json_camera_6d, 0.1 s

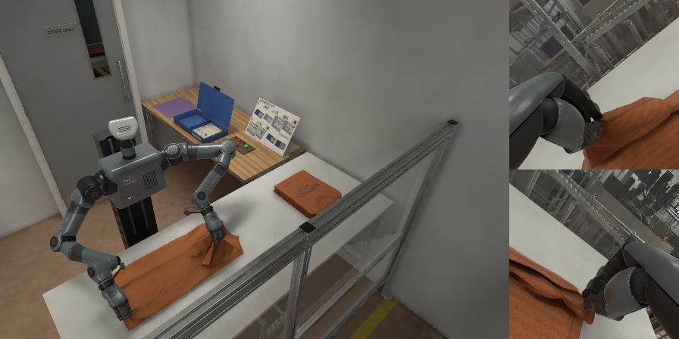R -529 599 1394, 22 91 37, 63 15 -76, 0, tips 16 40 124, 24 50 125, 6 53 126, -13 48 121. L -187 342 1627, 13 89 43, -63 -26 73, 0, tips 18 -46 120, 25 -59 125, 6 -56 124, -13 -52 121. Base. Camera 2195, 2 -80 -60
{"right": {"position": [-0.529, 0.599, 1.394], "rotation": [0.744, -0.396, 0.539, 0.632, 0.154, -0.759], "gripper": 0.000, "thumb": [0.016, 0.040, 0.124], "index": [0.024, 0.050, 0.125], "middle": [0.006, 0.053, 0.126], "ring": [-0.013, 0.048, 0.121]}, "left": {"position": [-0.187, 0.342, 1.627], "rotation": [-0.766, 0.372, -0.525, -0.629, -0.262, 0.732], "gripper": 0.000, "thumb": [0.018, -0.046, 0.120], "index": [0.025, -0.059, 0.125], "middle": [0.006, -0.056, 0.124], "ring": [-0.013, -0.052, 0.121]}, "base": [0.000, 0.000, 0.000]}

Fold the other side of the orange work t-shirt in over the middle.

{"right": {"position": [-0.532, 0.598, 1.398], "rotation": [0.743, -0.399, 0.537, 0.621, 0.112, -0.776], "gripper": 0.000, "thumb": [0.022, 0.075, 0.105], "index": [0.022, 0.028, 0.114], "middle": [0.006, 0.040, 0.119], "ring": [-0.013, 0.048, 0.121]}, "left": {"position": [-0.199, 0.343, 1.644], "rotation": [-0.771, 0.368, -0.519, -0.617, -0.230, 0.753], "gripper": 0.000, "thumb": [0.021, -0.068, 0.108], "index": [0.023, -0.039, 0.117], "middle": [0.006, -0.048, 0.120], "ring": [-0.013, -0.052, 0.121]}, "base": [0.000, 0.000, 0.000]}
